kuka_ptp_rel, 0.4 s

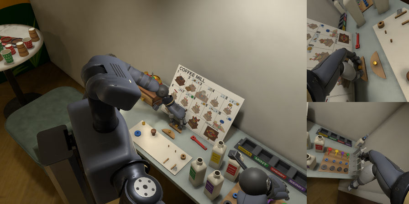R joints 73 84 -53 131 -105 80 -134, 441 -329 1140, 0 0 -100, 100 0 0, 96, tips 15 -12 123, 21 106 124, 4 106 125, -13 107 122, -28 104 102. L joints 63 67 -97 99 98 -27 -36, 473 283 830, 0 -1 -100, -58 81 0, 23, tips 15 -28 124, 24 -66 126, 6 -66 125, -10 -40 66, -21 -39 60. Torso joints 749. Base. Camera -23 -544 1939, 28 66 -70, 91 -41 -1

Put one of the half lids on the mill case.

R: PTP_REL {A1 0.00, A2 -0.05, A3 -0.01, A4 -0.03, A5 -0.02, A6 0.03, A7 0.00}
L: PTP_REL {A1 -0.20, A2 -0.16, A3 0.00, A4 -0.23, A5 0.08, A6 0.16, A7 -0.18}
L: GRIP(13.7)
L: SET_thumb({thumb_x -0.1, thumb_y -5.3, thumb_z -0.1})
L: SET_index({index_x 0.5, index_y 6.0, index_z -0.2})
L: SET_middle({middle_x 0.0, middle_y 5.2, middle_z -0.1})
